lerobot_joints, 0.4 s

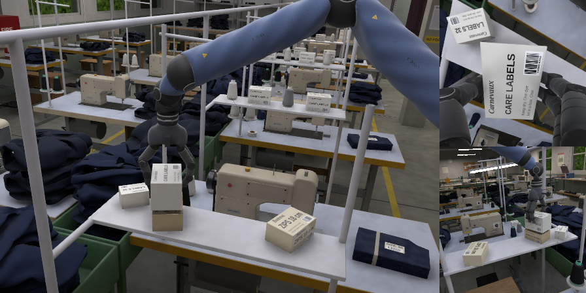R joints -24 136 -20 82 -42 46 -52, 632 -879 143, 0 -1 -100, -93 37 -1, 83, tips 0 -56 177, 15 50 178, -15 50 178. Torso joints 735. Camera 996 72 670, -45 -81 -38, -88 47 5
{"j1.pos": -24.1, "j2.pos": 135.7, "j3.pos": -19.7, "j4.pos": 81.9, "j5.pos": -42.5, "j6.pos": 46.2, "j7.pos": -52.5, "grip.pos": 54, "thumb_x.pos": 0.0, "thumb_y.pos": -55.6, "thumb_z.pos": 176.7, "index_x.pos": 15.2, "index_y.pos": 49.7, "index_z.pos": 178.2, "middle_x.pos": -15.2, "middle_y.pos": 49.8, "middle_z.pos": 178.2, "t1.pos": 734.9}

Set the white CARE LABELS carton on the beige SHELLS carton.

{"j1.pos": -24.2, "j2.pos": 135.4, "j3.pos": -19.6, "j4.pos": 82.3, "j5.pos": -42.3, "j6.pos": 45.5, "j7.pos": -52.2, "grip.pos": 45, "thumb_x.pos": 0.0, "thumb_y.pos": -34.9, "thumb_z.pos": 174.7, "index_x.pos": 15.2, "index_y.pos": 32.2, "index_z.pos": 176.1, "middle_x.pos": -15.2, "middle_y.pos": 32.2, "middle_z.pos": 176.1, "t1.pos": 735.0}
